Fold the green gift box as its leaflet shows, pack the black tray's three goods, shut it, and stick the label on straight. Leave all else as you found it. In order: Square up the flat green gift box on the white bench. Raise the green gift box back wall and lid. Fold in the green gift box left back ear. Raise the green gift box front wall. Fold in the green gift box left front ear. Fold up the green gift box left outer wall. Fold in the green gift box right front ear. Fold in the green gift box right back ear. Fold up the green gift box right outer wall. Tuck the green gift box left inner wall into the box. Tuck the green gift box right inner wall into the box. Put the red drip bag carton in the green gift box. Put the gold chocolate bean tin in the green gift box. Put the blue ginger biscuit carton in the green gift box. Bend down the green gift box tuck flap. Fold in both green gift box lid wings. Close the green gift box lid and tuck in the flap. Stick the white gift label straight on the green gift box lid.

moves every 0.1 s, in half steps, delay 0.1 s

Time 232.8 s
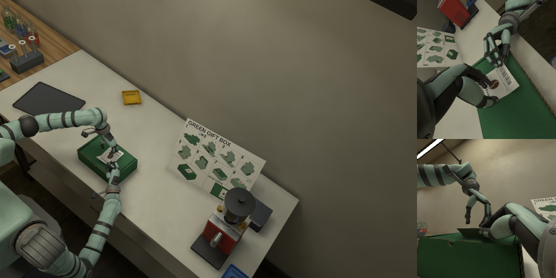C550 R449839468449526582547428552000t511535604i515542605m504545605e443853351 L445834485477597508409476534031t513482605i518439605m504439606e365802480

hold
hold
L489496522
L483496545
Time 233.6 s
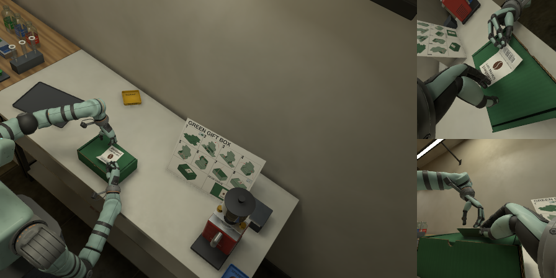C550 R449839468449526582547428552000t511535604i515542605m504545605e443852351 L440836501477597508409476534031t513482605i518439605m504439606e363800482

L492522519
R498494499 L497522503
R498488499502500499500 L499512498
R499480502505500497500
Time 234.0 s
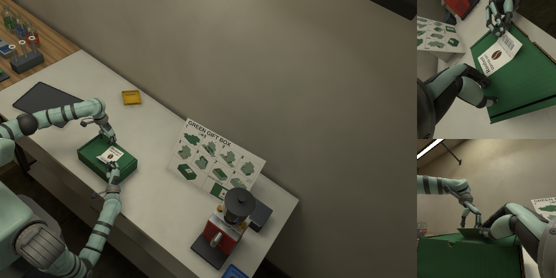C550 R449838468449525582546428551000t511535604i515542605m504545605e444852351 L439839503478597508409476534030t513482605i517440605m504440605e363801481

R504470507506500495500
R507460511508500494500
R510454515507500496500 Li500498501
R513452519505500497500 Li500497501m500498501
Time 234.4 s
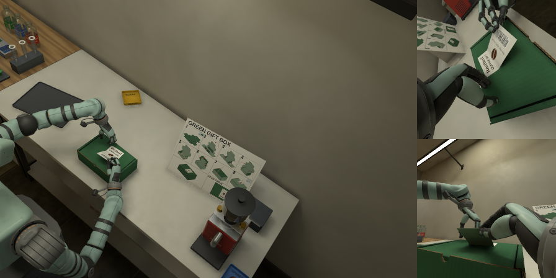C550 R450832470450523583544424548000t511535604i515542605m504545605e445852353 L440840503478597508409477534029t513482605i518441605m504440605e363801481

R517452522 Lm499497501
R518458524
R513460519 Li500496501
R506460508
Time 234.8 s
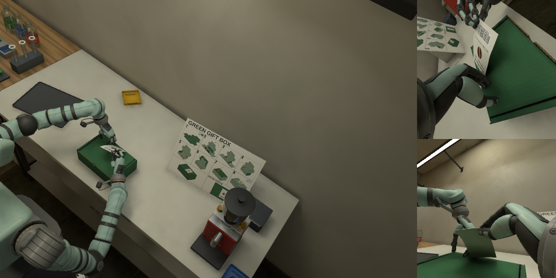C550 R454822475450522583543423547000t511535604i515542605m504545604e455847359 L439839503478597508409477534030t513482605i517441605m503440605e363801481

R499464502 Lm500497501
R498470499 L496502499i501495501
R500482500 L496492499
R498492499 L494478500i501495500m500497500
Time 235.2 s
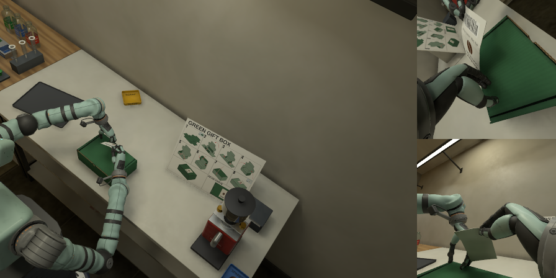C550 R455816476450523583543423547000t511535604i515542605m504545604e463844359 L439839503478597508409476534032t513482605i518438606m503438606e363801482

L485460502i500498500m500499500
L474448503i499502499m500501499
L472442496m500502500
L476442489
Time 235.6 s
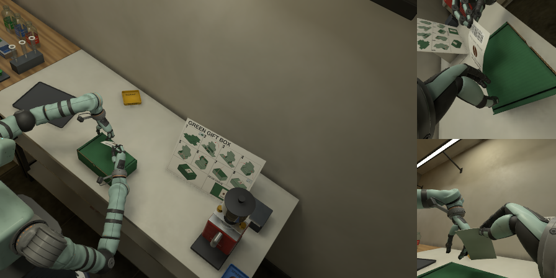C550 R454816476450522583543423547000t511535604i515542605m504545604e463844359 L435829504478597509409476534032t513483605i518438605m503438605e359797485

L484454483i500501500
L494466479
L500480485
hold
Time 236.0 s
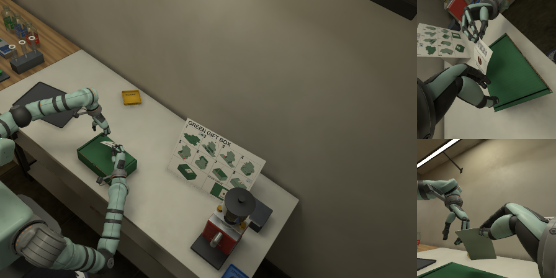C550 R454816476450522584543423547000t511535604i515542605m504545604e463844359 L433822501477597509409476534032t513483605i518439605m503439606e357794486

hold
L496498499
hold
hold
hold
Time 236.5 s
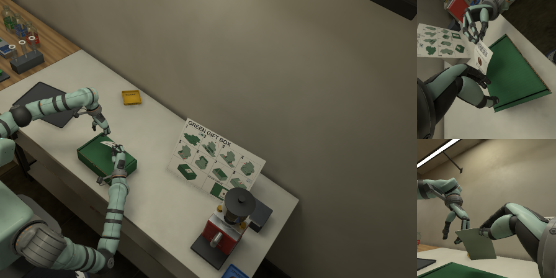C550 R454816476450522584543423547000t511535604i515542605m504545604e463844359 L433822501477597508409476534032t513483605i518439605m503439606e357794486

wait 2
R488512492498514501500
R479528486496526501500e572454473
R486528485496518501500e549466483
R497522491e500500492
